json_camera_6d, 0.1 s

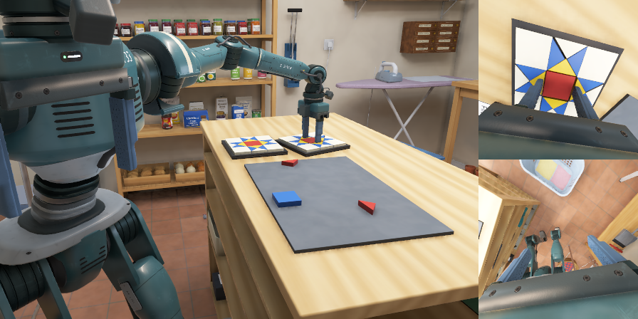R -151 15 337, 2 94 33, -54 29 -79, 110. L 247 -78 1254, 2 94 33, 46 28 -84, 58. Base. Camera 376, -2 -94 -33
{"right": {"position": [-0.151, 0.015, 0.337], "rotation": [0.844, 0.165, -0.510, -0.536, 0.287, -0.794], "gripper": 0.110}, "left": {"position": [0.247, -0.078, 1.254], "rotation": [0.889, -0.166, 0.428, 0.458, 0.284, -0.842], "gripper": 0.058}, "base": [0.000, 0.000, 0.000]}

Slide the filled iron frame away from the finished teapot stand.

{"right": {"position": [-0.151, 0.015, 0.337], "rotation": [0.844, 0.165, -0.510, -0.536, 0.287, -0.794], "gripper": 0.110}, "left": {"position": [0.247, -0.085, 1.252], "rotation": [0.888, -0.166, 0.428, 0.459, 0.284, -0.842], "gripper": 0.067}, "base": [0.000, 0.000, 0.000]}
